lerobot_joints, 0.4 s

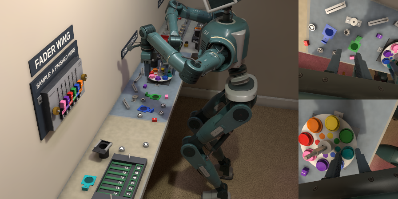R joints 109 -14 -99 95 -77 85 -14, 298 122 905, 13 -14 -98, -86 -50 -4, 32. L joints 122 75 -98 113 -73 107 -137, 365 356 1024, 0 0 -100, 6 -100 0, 32. Torso joints 313. Base. Camera -32 1954 1885, 20 -83 -53, -97 -24 0
{"right_j1.pos": 108.8, "right_j2.pos": -14.0, "right_j3.pos": -99.3, "right_j4.pos": 95.2, "right_j5.pos": -77.3, "right_j6.pos": 85.0, "right_j7.pos": -13.8, "right_grip.pos": 30, "left_j1.pos": 121.8, "left_j2.pos": 75.4, "left_j3.pos": -98.3, "left_j4.pos": 113.3, "left_j5.pos": -73.3, "left_j6.pos": 107.2, "left_j7.pos": -136.7, "left_grip.pos": 29, "t1.pos": 313.3, "forward.pos": 0.0, "left.pos": 0.0, "turn_left.pos": 0.0}

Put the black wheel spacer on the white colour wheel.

{"right_j1.pos": 113.6, "right_j2.pos": -9.3, "right_j3.pos": -93.3, "right_j4.pos": 97.7, "right_j5.pos": -72.6, "right_j6.pos": 90.0, "right_j7.pos": -15.2, "right_grip.pos": 26, "left_j1.pos": 121.8, "left_j2.pos": 75.4, "left_j3.pos": -98.3, "left_j4.pos": 113.4, "left_j5.pos": -73.3, "left_j6.pos": 107.2, "left_j7.pos": -136.6, "left_grip.pos": 29, "t1.pos": 313.4, "forward.pos": 0.0, "left.pos": 0.0, "turn_left.pos": 0.0}
